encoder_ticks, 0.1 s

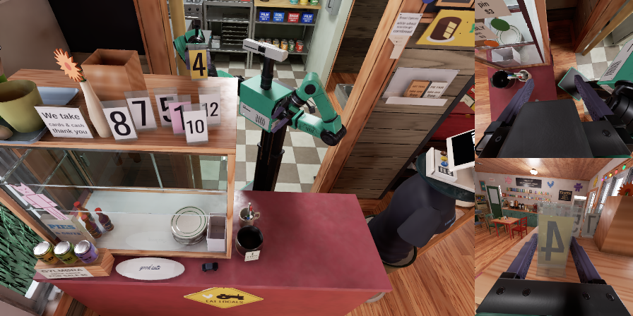R joints 118 5 -39 34 -89 58 -20, 548 87 1727, 57 82 -2, 82 -57 1, 59. L joints 160 88 -88 122 144 -113 15, 280 251 1439, 28 -40 -87, -74 -67 6, 80. Torso joints 940. Camera 1026 750 2107, -51 -48 -71, -72 70 4
3393,2101,1603,2437,1039,2707,1823,59,3870,3048,1042,3437,3683,765,2213,80,940

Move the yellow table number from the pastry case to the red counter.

3393,2182,1600,2582,1032,2755,1930,49,3776,2961,1151,3403,3684,781,2277,80,938
